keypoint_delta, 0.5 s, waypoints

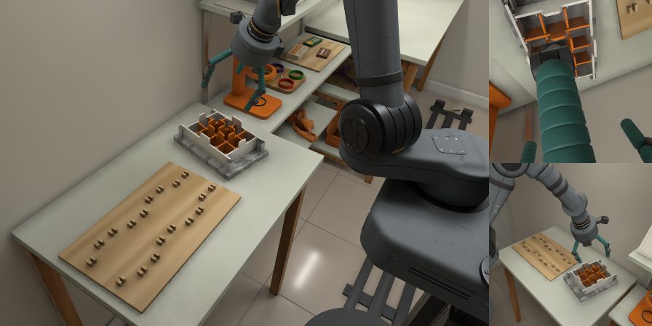R -4 521 880, -31 91 28, -28 20 -94, 128. Camera 1535, 4 66 75, 100 -7 0

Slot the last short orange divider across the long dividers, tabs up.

done
